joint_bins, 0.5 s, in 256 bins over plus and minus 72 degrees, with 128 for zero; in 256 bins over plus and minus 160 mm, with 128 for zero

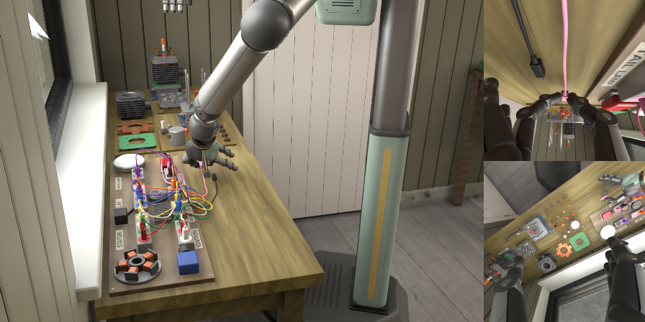R joints 127 -2 -118 79 -68 42 80, 547 40 454, 0 0 -100, 0 100 0, 126, tips 0 -75 145, 23 74 147, 0 74 147, -23 74 147. L joints 45 70 -98 95 -14 12 -52, 421 290 34, 26 -59 -76, 93 38 2, 5, tips 0 12 144, 23 -98 132, 0 -10 145, -23 -94 137. Torso joints 909. Base. Camera -33 1587 686, 22 -88 -43, -97 -24 -1

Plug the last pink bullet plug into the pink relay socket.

128 128 128 128 128 128 128 255 128 128 128 128 128 128 128 128 128 128 128 128 164 124 133 140 60 107 123 0 128 134 133 128 136 133 128 120 136 128 136 133 128 128 128 128
